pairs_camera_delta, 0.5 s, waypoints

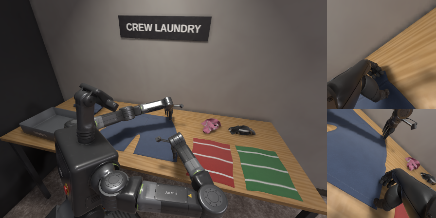R 72 277 930, -2 87 50, 23 -48 85, 45, tips 15 17 125, 21 77 125, 4 77 125, -12 77 122, -28 79 109. L 59 73 1282, -2 87 50, -14 49 -86, 45, tips 15 -17 124, 21 -77 126, 4 -77 125, -12 -77 122, -28 -80 109. Base. Camera 733, 2 -87 -50

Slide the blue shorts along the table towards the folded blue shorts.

R: position x=+0 y=+12 z=+6 rotation rx=+0.0 ry=+0.0 rz=+0.0 grip=-1 thumb thumb_x=+0 thumb_y=-1 thumb_z=+0 index index_x=+0 index_y=+0 index_z=+0 middle middle_x=+0 middle_y=+1 middle_z=+0 ring ring_x=+0 ring_y=+0 ring_z=+0 little little_x=+0 little_y=+0 little_z=+0 | L: position x=-1 y=+13 z=+7 rotation rx=+0.0 ry=-1.4 rz=-0.7 grip=+1 thumb thumb_x=+0 thumb_y=+0 thumb_z=+0 index index_x=+0 index_y=+0 index_z=+0 middle middle_x=+0 middle_y=+0 middle_z=+0 ring ring_x=+0 ring_y=+0 ring_z=+0 little little_x=+0 little_y=+0 little_z=+0 | base forward=+0 left=+0 turn_left=+0.0
